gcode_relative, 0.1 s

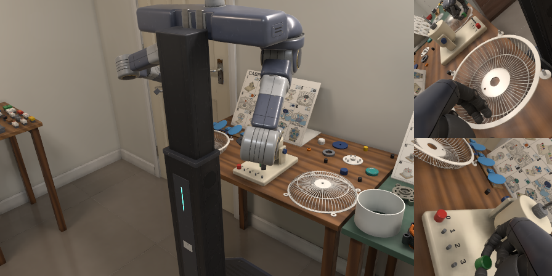R 182 -68 60, 5 4 -100, 74 67 7, 5, tips 17 32 106, 19 60 108, 6 44 63, -10 42 56, -22 42 51. L 244 433 92, 0 0 -100, 1 100 0, 26, tips 15 -26 125, 24 -67 125, 6 -67 125, -9 -40 66, -21 -39 60. Base. Camera -843 -822 811, 63 64 -44, 69 -72 -6

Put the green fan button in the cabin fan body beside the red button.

T1 G91 G1 X-5.1 Y16.4 Z0.5 A0.1 B0.0 C-0.6 S0.0
T2 G91 G1 X0.0 Y0.0 Z0.0 A0.0 B0.0 C0.0 S26.1
